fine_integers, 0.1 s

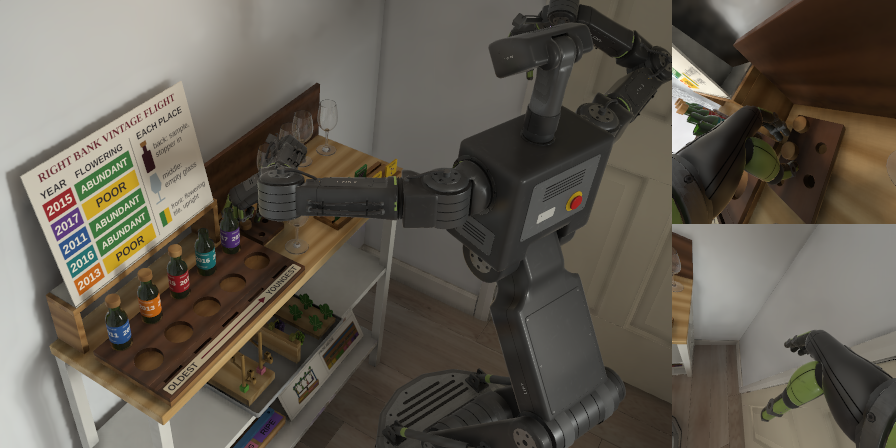R 365 -331 331, 0 0 -100, 96 -27 0, 96, tips 15 -12 123, 21 106 124, 4 106 125, -13 107 122, -28 104 102. L 519 393 42, 0 4 -100, -32 -95 -3, 42, tips 15 -18 124, 24 -75 125, 7 -75 125, -10 -40 66, -21 -39 59. Base. Camera -748 1101 1256, 60 -47 -65, -59 -81 4
36521,-33132,33073,25030,18981,14,9600,1496,-1204,12306,2111,10566,12424,396,10634,12532,-1254,10670,12162,-2814,10437,10222,51916,39276,4171,-30663,5023,117,4184,1470,-1831,12432,2389,-7510,12538,662,-7521,12544,-966,-4044,6603,-2112,-3900,5948,0,0,0

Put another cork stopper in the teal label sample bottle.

36517,-33135,33077,25024,18976,39,9600,1492,-1200,12307,2112,10562,12425,393,10631,12533,-1256,10666,12164,-2816,10434,10224,51913,39255,3683,-30667,5039,110,1796,1473,-3128,12434,2389,-6263,12539,662,-6274,12545,-978,-3972,6593,-2089,-3898,5952,-6,12,2
